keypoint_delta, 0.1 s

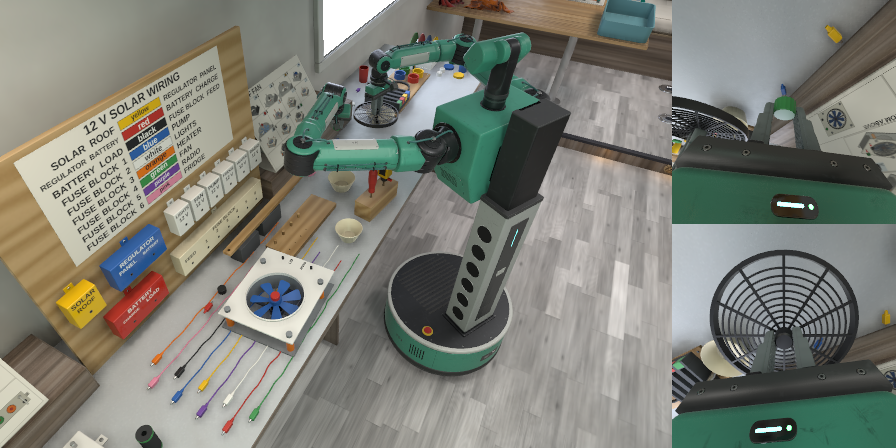R 177 970 1660, 0 100 0, -69 0 -72, 22. L 12 973 1551, 5 88 47, -99 0 11, 27. Base. Camera 1160, 1 70 71, 100 -1 0

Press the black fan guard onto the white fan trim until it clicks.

R501500501493500493506500507 L501500501510500498490500500 B480529552
